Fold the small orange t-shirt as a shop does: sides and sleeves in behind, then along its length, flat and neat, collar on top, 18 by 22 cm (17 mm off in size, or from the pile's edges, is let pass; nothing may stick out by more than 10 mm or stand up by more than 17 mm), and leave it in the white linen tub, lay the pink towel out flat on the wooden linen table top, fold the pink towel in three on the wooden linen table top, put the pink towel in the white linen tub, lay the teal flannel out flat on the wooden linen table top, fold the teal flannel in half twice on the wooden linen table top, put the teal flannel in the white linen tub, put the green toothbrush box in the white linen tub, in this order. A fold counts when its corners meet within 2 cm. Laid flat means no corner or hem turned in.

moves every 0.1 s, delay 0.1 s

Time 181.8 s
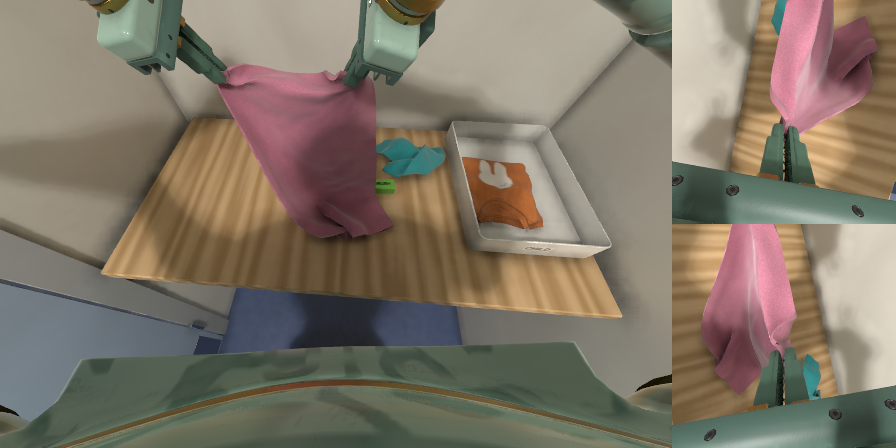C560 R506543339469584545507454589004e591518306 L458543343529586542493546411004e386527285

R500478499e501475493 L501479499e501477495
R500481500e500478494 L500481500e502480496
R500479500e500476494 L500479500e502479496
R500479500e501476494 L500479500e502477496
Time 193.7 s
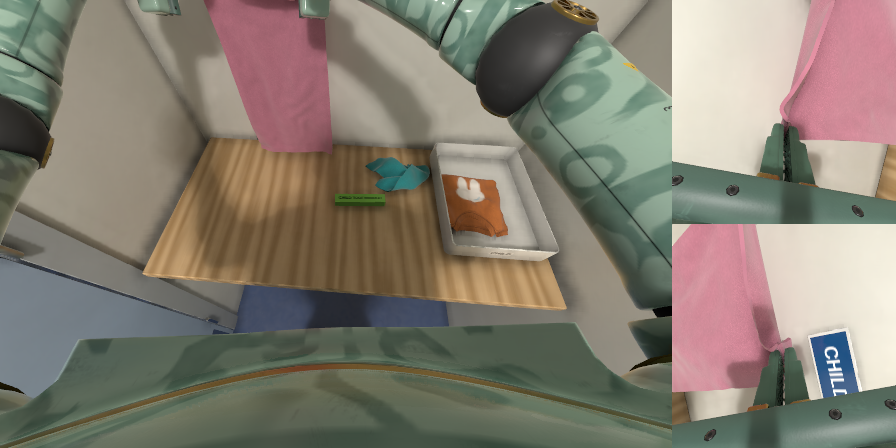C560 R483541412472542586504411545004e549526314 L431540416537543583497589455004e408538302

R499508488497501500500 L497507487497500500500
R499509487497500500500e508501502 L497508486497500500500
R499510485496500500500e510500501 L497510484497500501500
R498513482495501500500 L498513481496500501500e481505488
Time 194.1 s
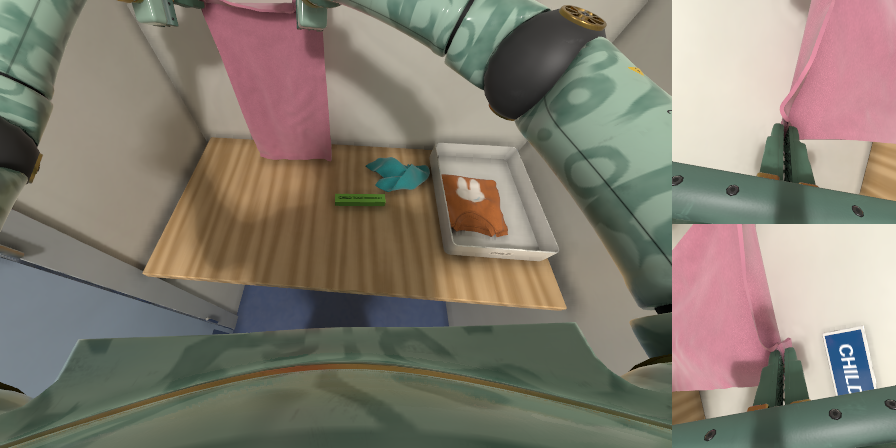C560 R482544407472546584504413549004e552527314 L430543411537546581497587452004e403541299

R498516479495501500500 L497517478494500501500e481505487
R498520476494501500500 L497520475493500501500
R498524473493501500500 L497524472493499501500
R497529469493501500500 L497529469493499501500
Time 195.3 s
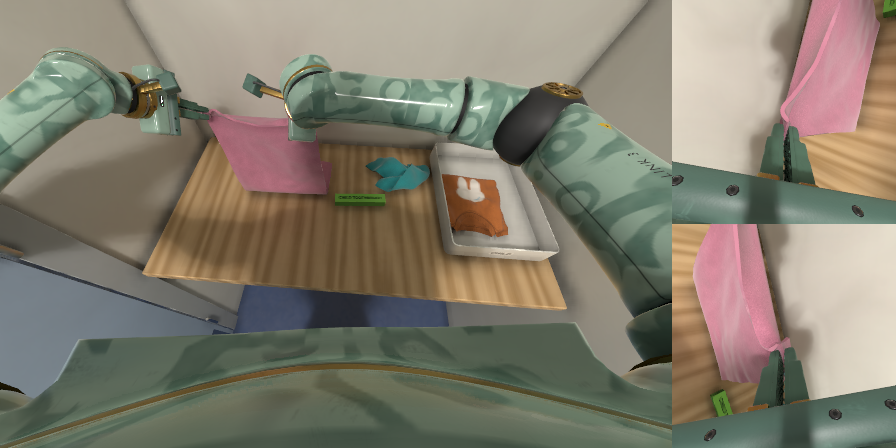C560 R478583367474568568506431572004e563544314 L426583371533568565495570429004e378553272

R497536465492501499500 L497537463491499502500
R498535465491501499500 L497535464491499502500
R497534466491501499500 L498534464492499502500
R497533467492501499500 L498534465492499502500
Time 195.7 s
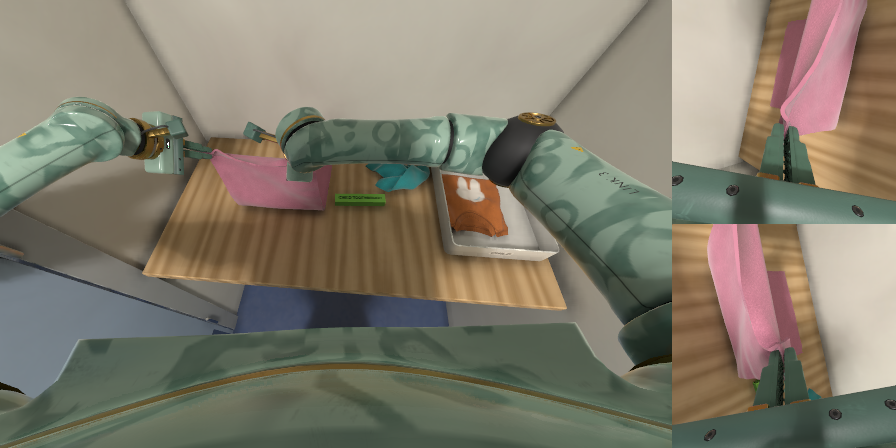C560 R476599352475576560506440580004e563552312 L425598356530576557494561421004e373554263

R498532469493501499500 L497533467492499502500
R496529470493501499500e495512495 L496531468492499502500
R495528470493501499500 L494530469492499502500
R495527472493501499500 L494528471493499502500
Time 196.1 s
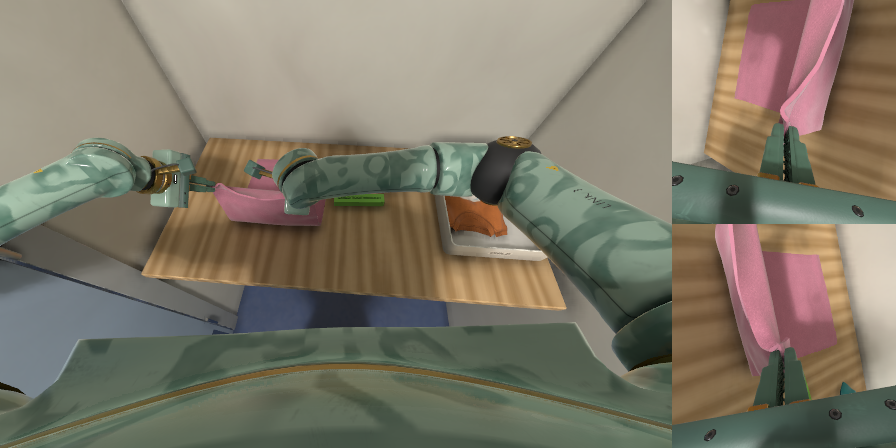C560 R475612338477582552507449585004e559559309 L424612343527583549494552415004e370554256

R495526474493501499500 L494527472493499502500
R495523476494501498500 L494525474494499502500
R495522477494500498500 L494523477494500501500
R495520479494500498500 L494521479494500501500
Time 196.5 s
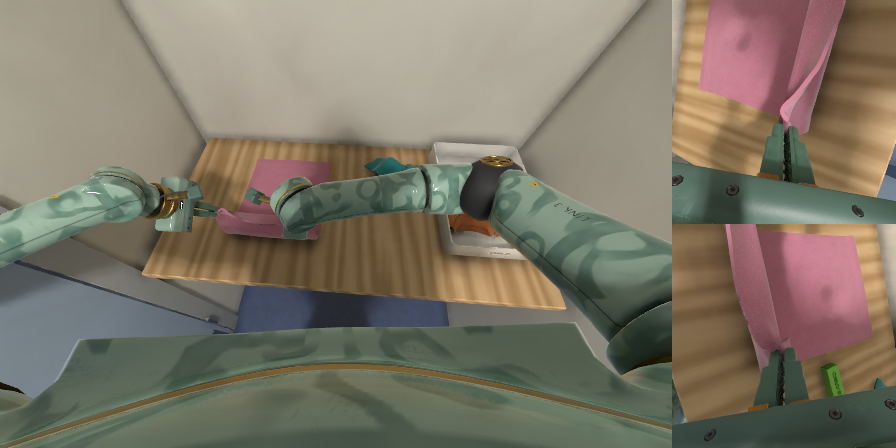C560 R474624328478587544508457590004e557565306 L423623332524588541493544410004e369555252

R495518481495501498500 L494520481495499501500
R495517483495501498500 L495518482495499501500
R495516485495501498500 L495517484495500501500
R496514487496501498500 L495516486496500501500
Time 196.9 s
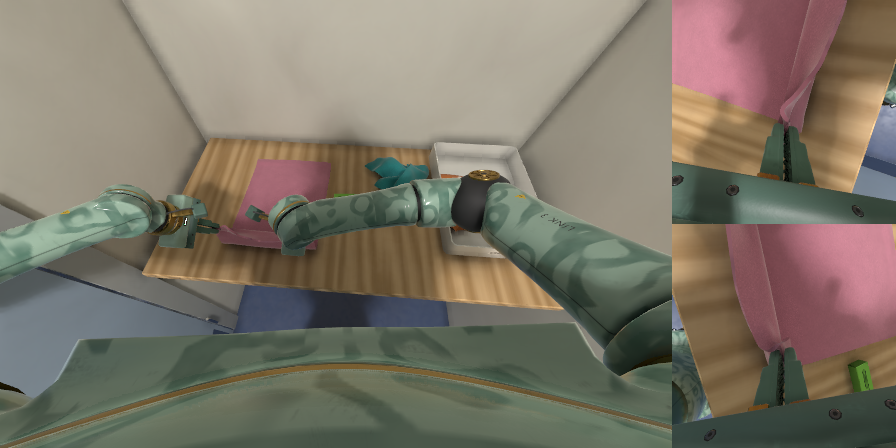C560 R473632321480591537508464593004e555569304 L422631325522591534493537407004e369556251

R496513488496500498500 L495515487496500501500
R496512489496500499500 L496513488496500501500
R497511489497501499500 L496512489497500501500
R497510490497501499500 L497511490497499501500
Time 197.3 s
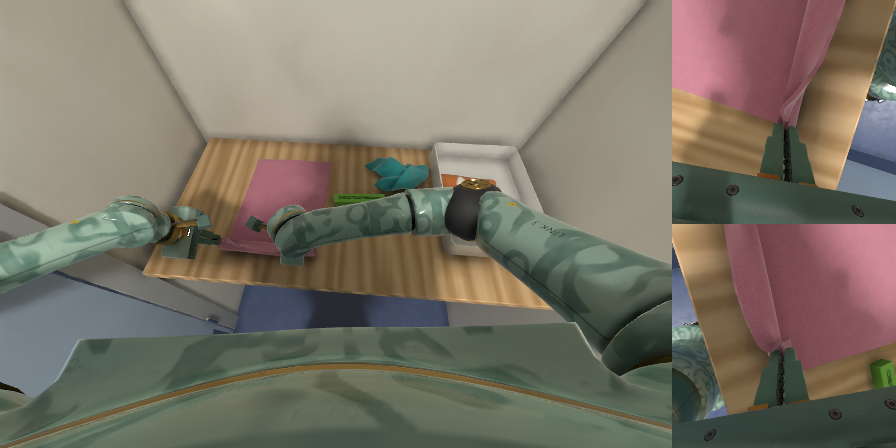C560 R473637316482593532508469595004e554572302 L422637320521593529493532405004e370558250

R497510492497500498500 L497511491497499501500
R498510492497500498500 L497510492497500501500
R499508492497501499500 L498509493497500500500
R499505495 L498505495498500500500
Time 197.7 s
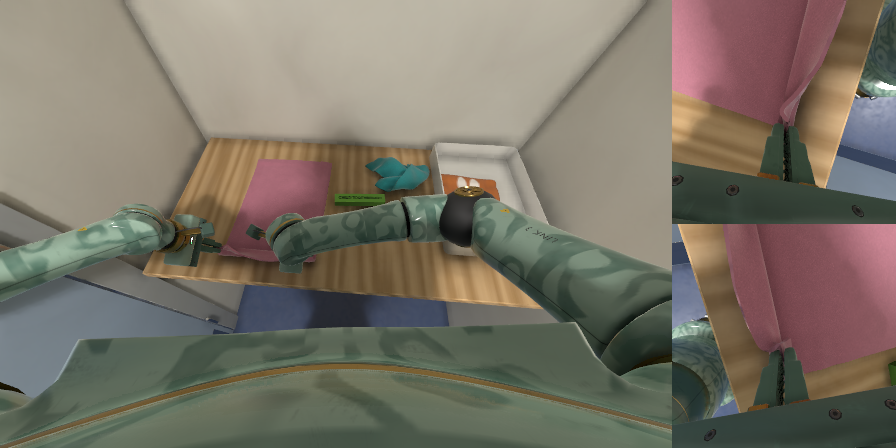C560 R473641312484595528508473596004e553575300 L422641316520595526493528404004e370559250

L498502498
hold
R499499500
hold
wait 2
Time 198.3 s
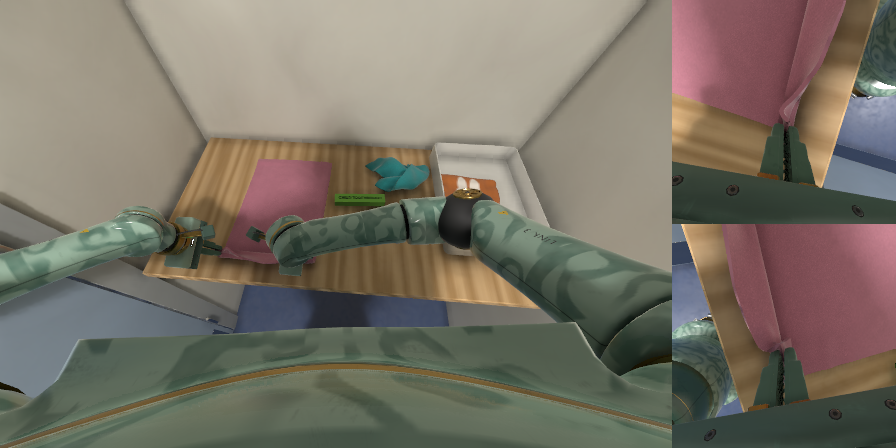C560 R473642311484595527508474596004e552575300 L422642315520595525493527404004e371559250

R499500501
hold
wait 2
R499502496499500499500 L499502497
R498505493498500499500 L498505494499499501500
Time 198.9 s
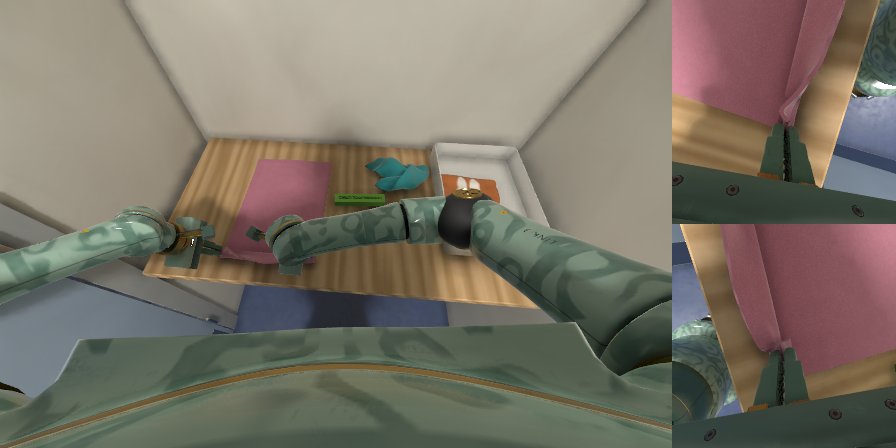C560 R473642311484595527508474596004e552575300 L422642315520595525493527404004e371559250

R498507490498500499500 L498507490498499502500
R499508488497500499500 L498508488497500502500
R499509486497501498500 L499509486497500502500
R498510485497501498500 L499510485497500503500
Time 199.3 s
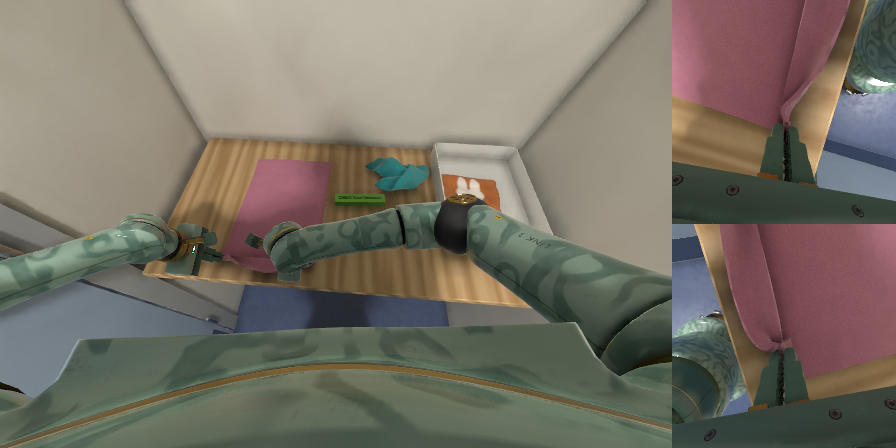C560 R472646307486596524508477597004e551577298 L421645311517596522493524403004e371560249

R499510486496500497500 L499510486496500503500
R499509487495500497500 L499510487495499503500
R500508489495501498500 L499508489496499503500
R500506491496501498500 L499506491497500503500
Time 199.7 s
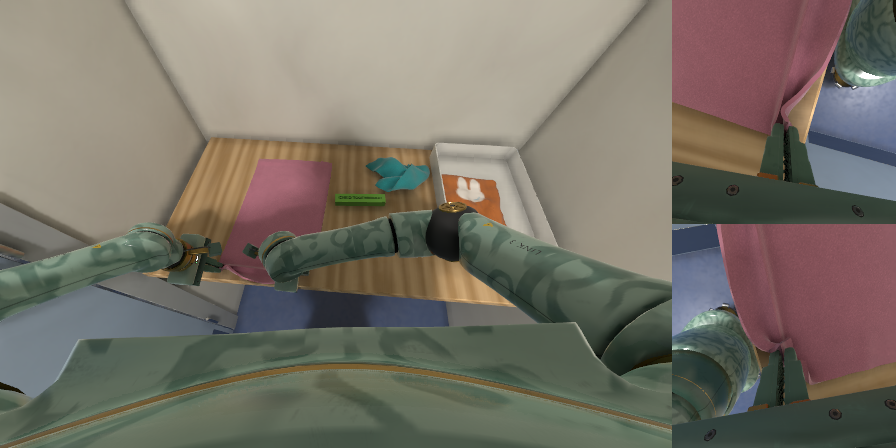C560 R472650301490598518508482598004e549579296 L421650305513598517493518402004e372561249

R500504493497500498500 L500504493497500503500
R500503495 L500503495
R500502497499500499500 L500501498499500501500
R500501499
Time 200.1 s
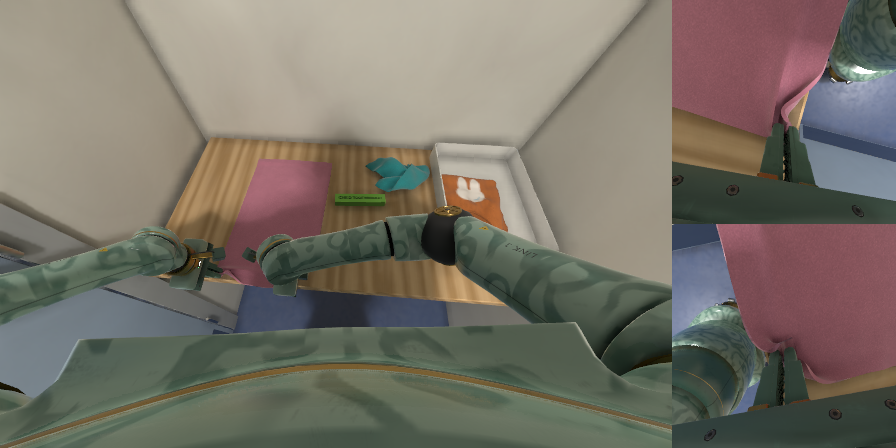C560 R472651299492599515508485599004e547580295 L421652303510599514492514401004e372563249

L499500500
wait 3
R501500500
R502500499e501497503
hold
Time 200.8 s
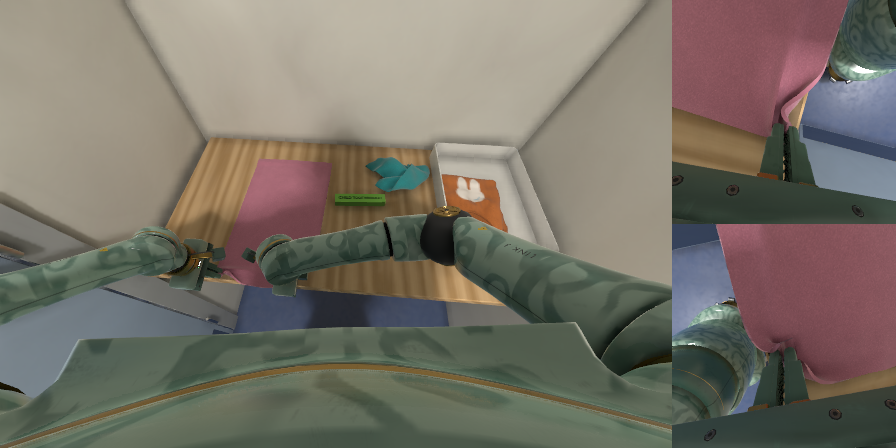C560 R472652299492599515508486599004e547580295 L421652303510599513492514401004e372563249

hold
hold
R501500502 L499500501
R501500504 L500500503
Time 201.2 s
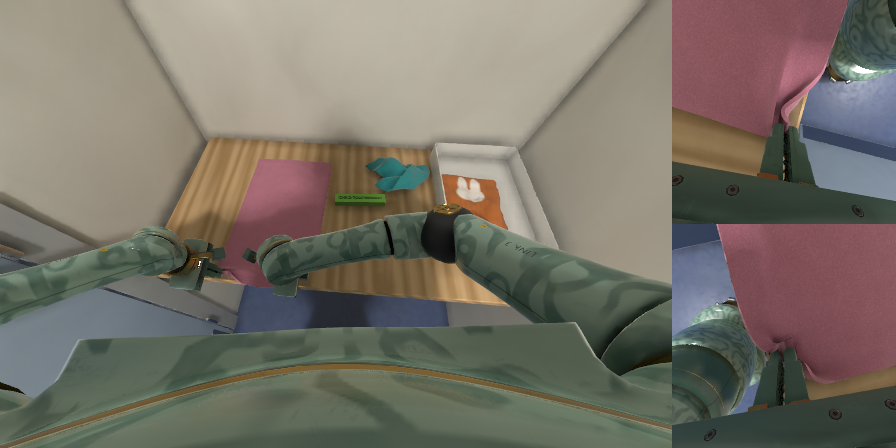C560 R472652298492599515508486599004e547579295 L421652303510599513492514401004e372563249

R501499506 L500500506
R501499507 L500500507
R501500509 L501501508
R501500510 L501501510
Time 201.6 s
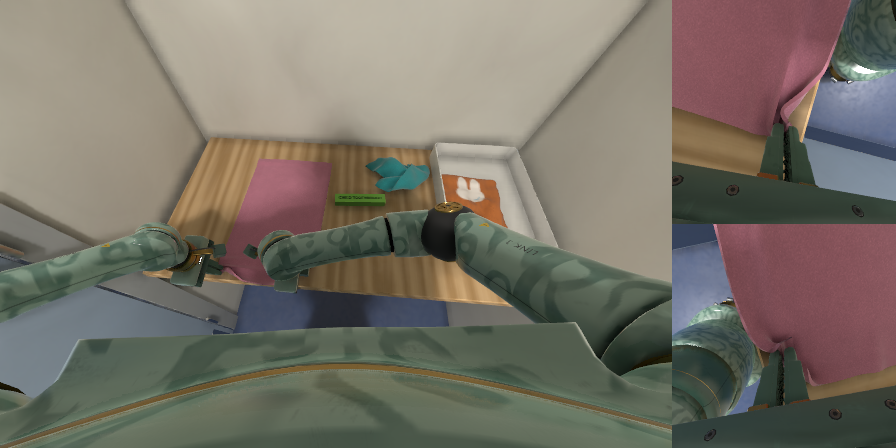C560 R472652301492599515508486599004e547579296 L421652305510599513492514401004e373563250

R502499510 L501501511
R502499510 L501500510
R501499509 L501500509
R501499507 L500501507
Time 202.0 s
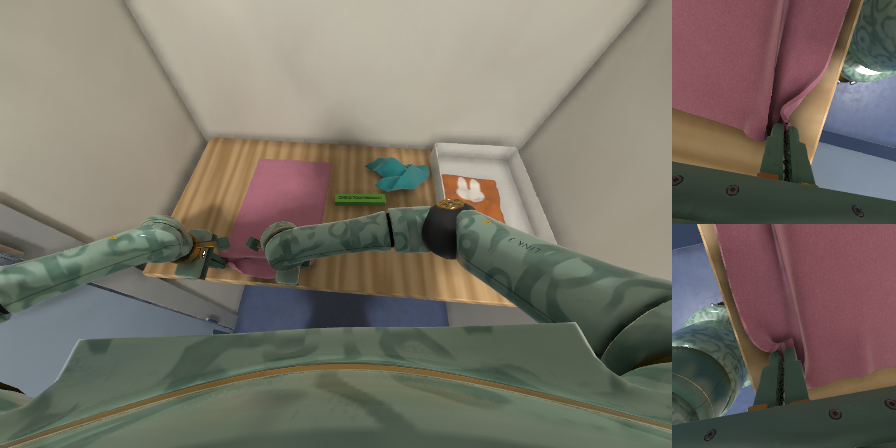C560 R473651306492599515508486599004e547578297 L422652310510599513492514401004e375565253

R501499505 L500501506
R501500504 L501500505
hold
hold
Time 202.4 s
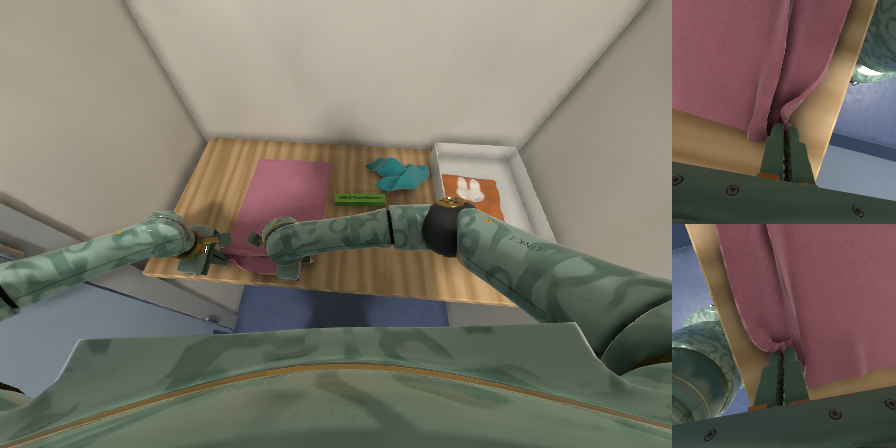C560 R473651308492599515508486599004e547577297 L422652312510599513492514401004e376566254

hold
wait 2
R500499496498500500500 L499500495499500501500
R500499491 L499499491498500501500
R500499489498500500500 L499499489497500500500
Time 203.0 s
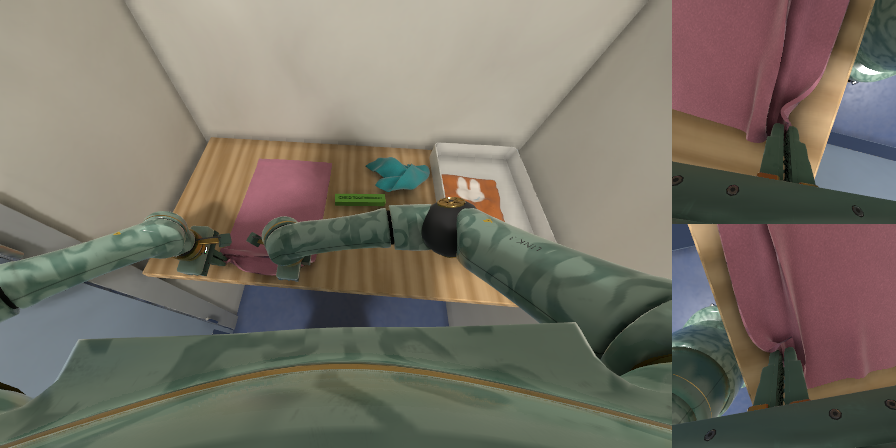C560 R473651307492599513508487599004e547577297 L422652311510599513492513401004e376566254

R499499489497500500500 L499499489497499500500
R499499489497500500500 L499499489497499501500
R499499489497500500510 L499499490497500500510
R500499491496500500500 L499499491496500500500
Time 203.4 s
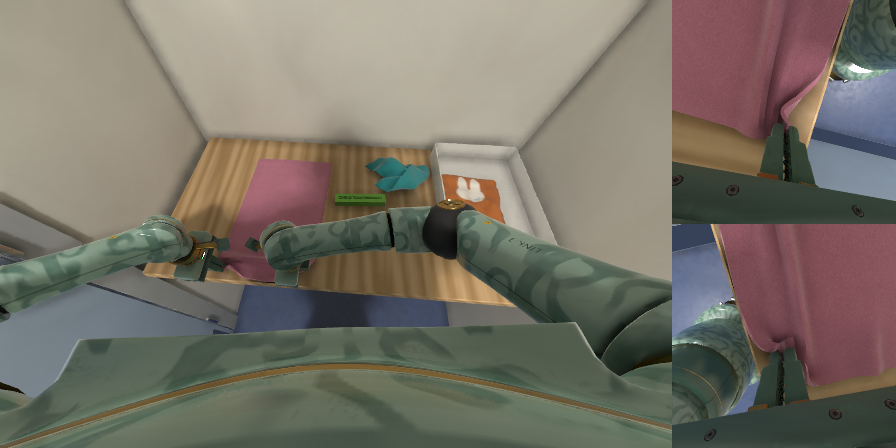C560 R472651302492599510508491599005e547578296 L422652307509599509493510401004e375565253

R500499493494500501510 L499499493495500500512
R500499494 L500498495496500500500
R501498496498500500500 L500498496
R501493497 L499494497499500501500
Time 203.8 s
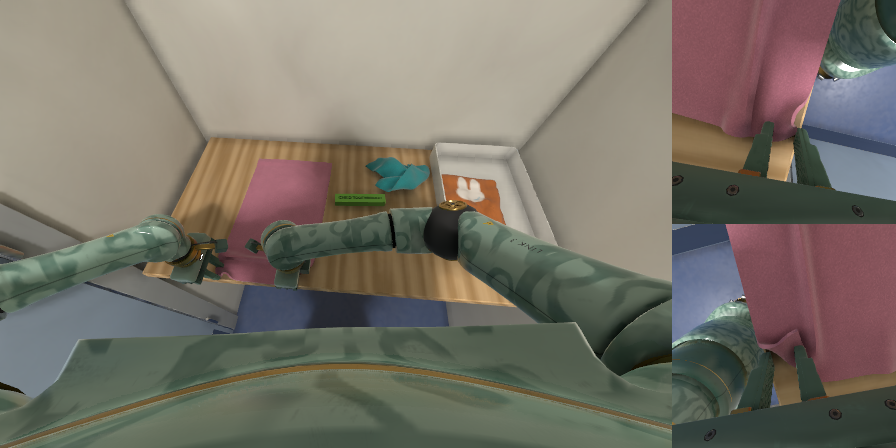C560 R472650299491600504508497600024e548578296 L421651304510599503493504400024e374564253

R500489499499500500500 L499489498
R500488500 L500486500498500500500
R501488500498500500506 L500486500498500500506
R501487500 L500486500498501500500
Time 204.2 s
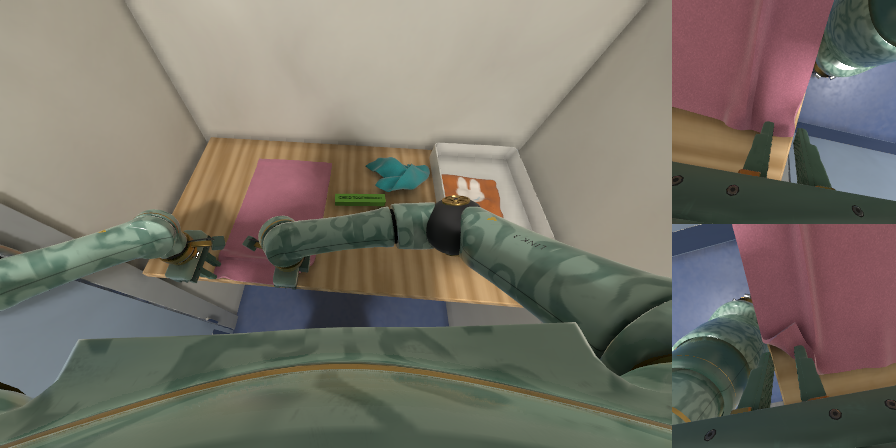C560 R473646299491600503508498600024e549577298 L421647303509600501493502400026e373562253

R500488500498500500500 L500487500
R500493499 L500492500499500500500
hold
hold
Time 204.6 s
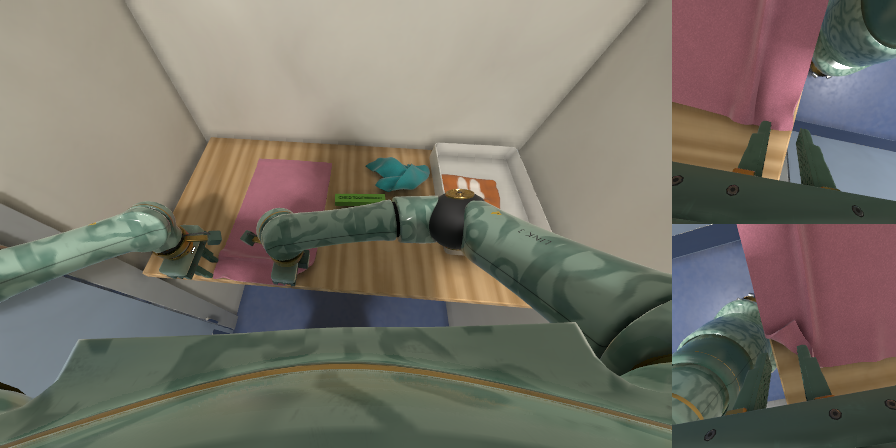C560 R473642299491600500508500600030e549575299 L421643303509600500492500400030e372560253

hold
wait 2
R498499502500503500500 L501500503
R497499504500505500500 L502500506499500499500
R496500505500506500500 L503499508
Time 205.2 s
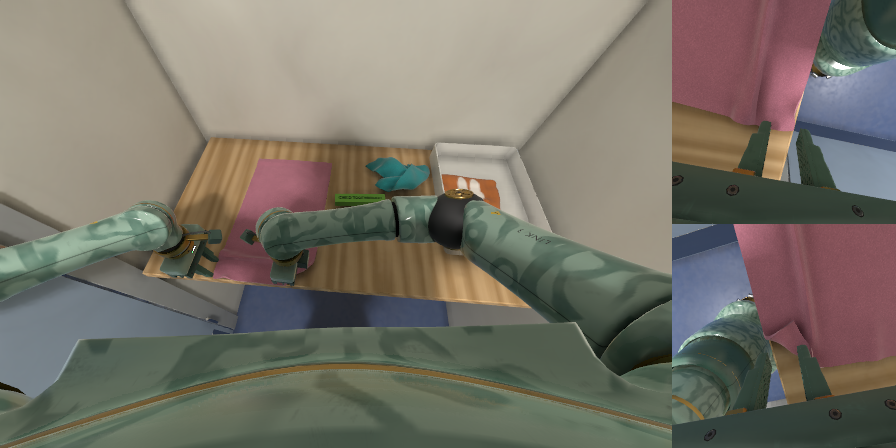C560 R472642300491600501510500599030e549575299 L421643304509600500492500400030e372560253

R495500505500508501495 L504499509500500499496
R494500506501509501500 L504500510500500498500
R494500507501510500500 L504500511499500498500
R493500507500511500500 L504500513499500498500
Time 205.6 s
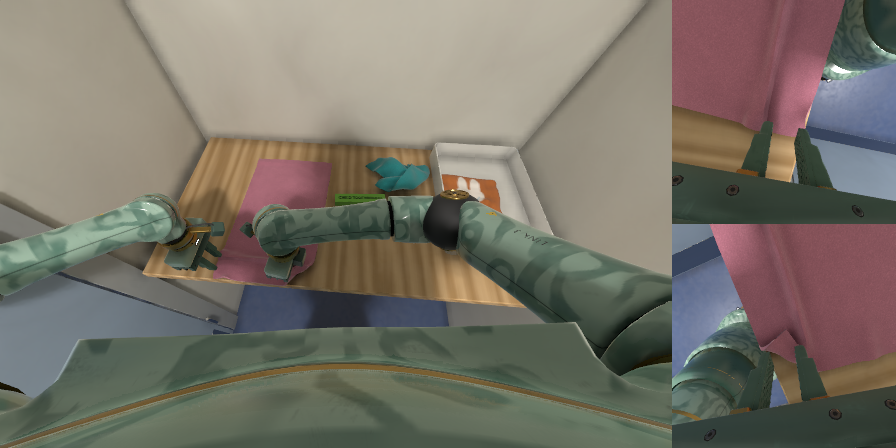C560 R470642302491600502522500597025e547575299 L422643308512599498493499400026e374562256

R493500508500513501495 L504501513499500498494
R493501508500514501500 L505502513499500498500
R494502508500515500500 L505501513499500497500
R494502507501516500500 L505502512499499497500
